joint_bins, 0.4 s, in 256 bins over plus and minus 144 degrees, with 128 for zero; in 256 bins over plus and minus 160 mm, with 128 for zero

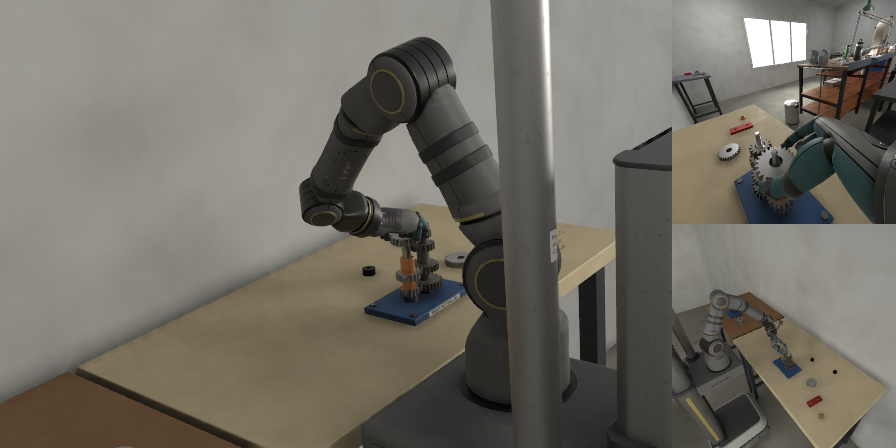R joints -16 20 -25 118 124 -66 13, 400 -219 132, 40 -64 -66, -85 -52 -1, 31, tips 13 8 105, 13 65 105, 6 38 53. Torso joints 540. Base. Camera -487 876 624, 66 -69 -31, -74 -66 -11

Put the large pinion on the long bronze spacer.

128 131 128 128 128 130 130 51 128 128 128 128 128 128 128 128 128 128 128 128 128
